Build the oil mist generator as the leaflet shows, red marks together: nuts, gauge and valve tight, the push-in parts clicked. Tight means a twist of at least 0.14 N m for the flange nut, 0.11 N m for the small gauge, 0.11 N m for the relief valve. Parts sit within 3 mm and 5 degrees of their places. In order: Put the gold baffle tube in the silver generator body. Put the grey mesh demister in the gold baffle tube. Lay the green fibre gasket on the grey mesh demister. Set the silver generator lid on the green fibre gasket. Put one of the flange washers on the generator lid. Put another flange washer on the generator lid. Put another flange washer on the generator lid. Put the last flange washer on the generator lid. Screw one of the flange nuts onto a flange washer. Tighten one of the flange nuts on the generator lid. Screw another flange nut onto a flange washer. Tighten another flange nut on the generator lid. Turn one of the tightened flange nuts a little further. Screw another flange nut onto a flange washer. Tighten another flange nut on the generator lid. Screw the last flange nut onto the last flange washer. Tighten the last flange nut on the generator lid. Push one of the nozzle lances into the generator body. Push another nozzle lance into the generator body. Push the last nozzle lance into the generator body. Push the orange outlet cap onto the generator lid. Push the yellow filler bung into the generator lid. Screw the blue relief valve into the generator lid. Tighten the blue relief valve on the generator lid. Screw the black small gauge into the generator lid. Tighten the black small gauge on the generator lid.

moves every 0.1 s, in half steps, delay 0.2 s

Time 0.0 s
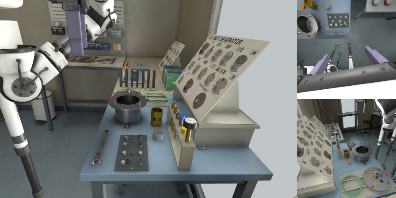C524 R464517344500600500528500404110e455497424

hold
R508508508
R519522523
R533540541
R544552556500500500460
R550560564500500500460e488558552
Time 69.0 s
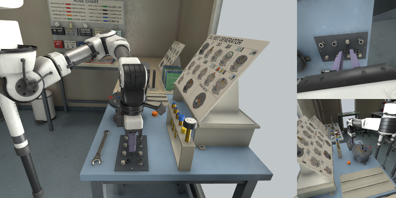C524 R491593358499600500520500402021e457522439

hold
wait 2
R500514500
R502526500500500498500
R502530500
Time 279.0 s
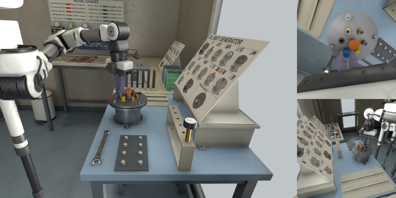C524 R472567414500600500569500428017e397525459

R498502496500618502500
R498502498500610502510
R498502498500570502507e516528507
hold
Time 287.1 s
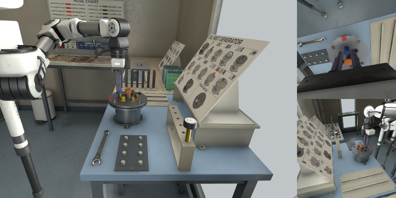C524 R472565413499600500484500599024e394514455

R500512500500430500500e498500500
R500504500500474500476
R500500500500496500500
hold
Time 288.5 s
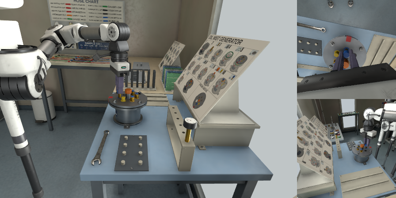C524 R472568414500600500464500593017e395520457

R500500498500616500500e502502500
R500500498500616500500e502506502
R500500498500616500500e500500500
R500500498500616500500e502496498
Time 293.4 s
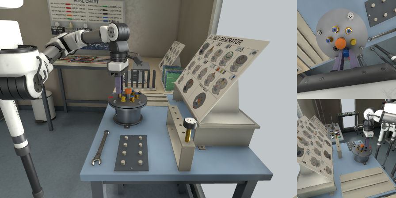C524 R472568414500600500486500401020e398528460

hold
hold
hold
R500482500
R500466498500496500500
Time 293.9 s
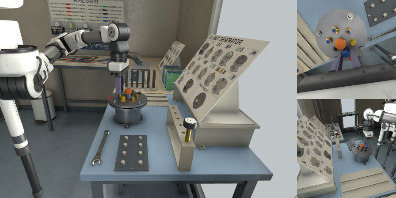C524 R472568413500600500485500401024e398528460

R508456490500480500500
R519458479500460500500
R540472455500434500500
R556486438500412500500
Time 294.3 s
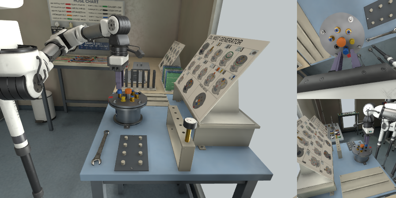C524 R473561412500600500495500400024e399524459

R567494426500400500500e589446471
R569496422500396498500e605482478
R569496422500394498500e615504478
R569494422500394498500e613510472
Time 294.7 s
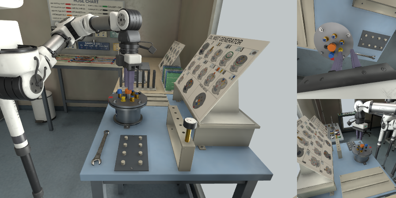C524 R485558399500600500555500417024e412511454

R569494422500394500500e607506464
R569496422500394500500e602504455
R569496422500392498500e596502449
R569496422500392498522e586496443
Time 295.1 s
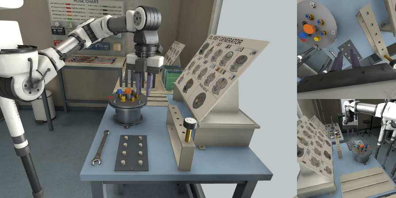C524 R500557383499600501598501478024e436512447

R569494424500394498500e584502439
R569494424500394498500e574494433
R569496422500394498500e572500430
R567496424500396498500e565496426
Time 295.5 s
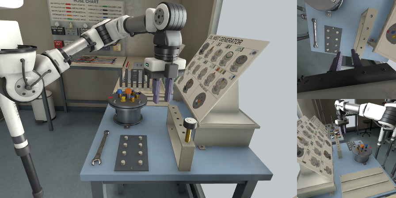C524 R514556367499600500585501553037e456512435

R560496432500406498500e552492430
R550496444500420498500e546506440
R533504463500446498500e533516463
R519514481500472498500
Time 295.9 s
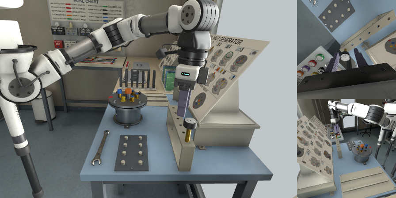C524 R528555352499600500530500595046e469510420

R506512494500490498500
hold
hold
hold
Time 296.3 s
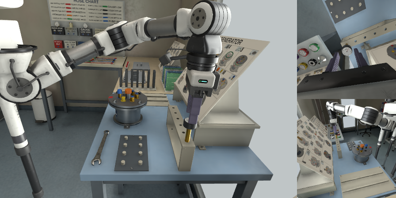C524 R531557348500600500511500599046e474513414

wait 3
R502512502
R502524504
R502528504
R500524502498500500500
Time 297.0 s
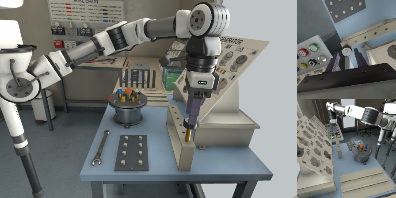C524 R531558348500600500511500599046e474513415

R500514500
hold
hold
R500500500500500500460
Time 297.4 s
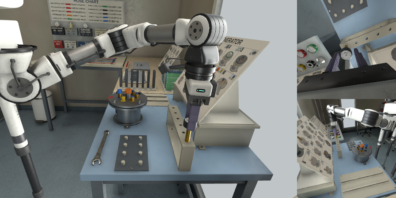C524 R531562348500600499511501599046e474515416

R500500500500500500460
R500500500500500500460
R500500500500500500460
R500500500500500500490
R500500500500500500490
R500500500500500500490
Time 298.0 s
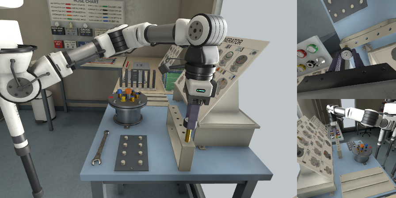C524 R531562348500600499511501599034e474515416

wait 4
R500482500
R498466502500498500500
R489466516500486500500
R477476533500472500500
R460480555500452500500
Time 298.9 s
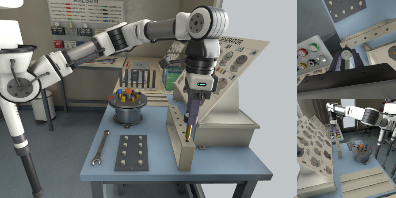C524 R531558349500600499510501600034e474514416

R445480574500434500500e446498566
R437478586500424502500e433502576
R435478590500420502500e419486571
R433476590500420502500e420494567
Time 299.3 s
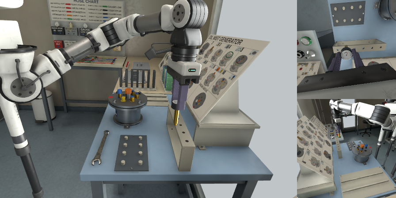C524 R522554361501600499471501596034e465511425

R431478590500420502500e416502565
R435478594500420502500e404492557
R433476594500418502500e392478546
R433476592500418502500e389476536
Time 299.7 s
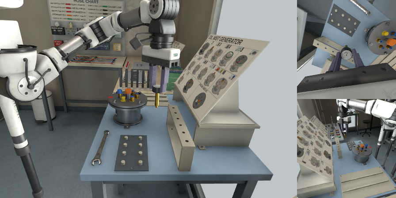C524 R507549380500600499423501564034e448510440

R433478590502420502500e401500537
R433478592502420502500e403510533
R435478592500418500500e393500522
R435486590500412500500e388492512
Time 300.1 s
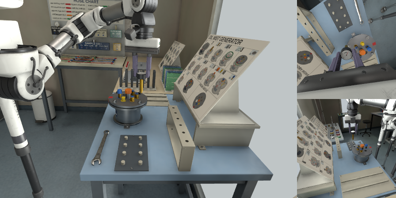C524 R493544399500600500401500511034e426507449

R437502586500410502500e404512513
R450532568500422502500e423526513
R464560549500440502500
R481562525502460500500e456502498
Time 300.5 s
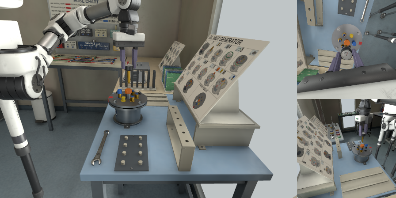C524 R480543417500600499414500450034e404508453

R494548510500478500500e476494495
R498526502500490500500e492496498
hold
hold
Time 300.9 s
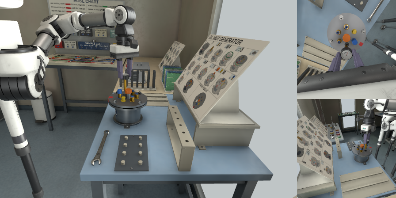C524 R476555422500600500429499429034e394510453

hold
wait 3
R500510498
R498518498
R498520498
